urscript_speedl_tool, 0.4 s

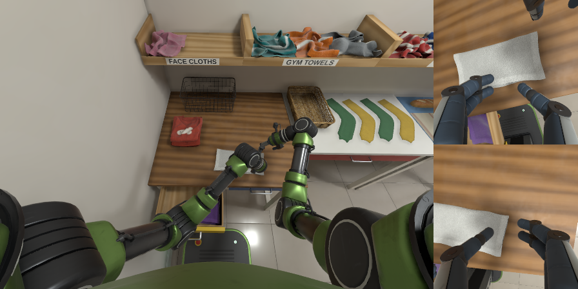R 278 748 464, -7 97 24, 99 4 14, 40, tips 0 -29 145, 12 28 147, -12 28 146. L 166 753 363, -4 91 42, 90 21 -37, 40, tips 0 29 145, 12 -28 147, -12 -28 147. Base. Head 0 57. Camera 1639, 0 84 54, 100 0 0

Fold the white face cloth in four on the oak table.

speedl(in_tool([0.011, -0.009, 0.041, 0.03, -0.43, 0.43]), a=5) # right
rq_move(174) # right
set_thumb([0.000, 0.000, 0.000]) # right
set_index([0.000, 0.000, 0.000]) # right
set_middle([0.000, 0.000, 0.000]) # right
speedl(in_tool([0.039, 0.095, 0.027, 0.03, -0.24, -0.14]), a=5) # left
rq_move(174) # left
set_thumb([0.000, 0.000, 0.000]) # left
set_index([0.000, 0.000, 0.000]) # left
set_middle([0.000, 0.000, 0.000]) # left
set_base([0.000, 0.000, 0.000])
set_head([0.00, 0.00])
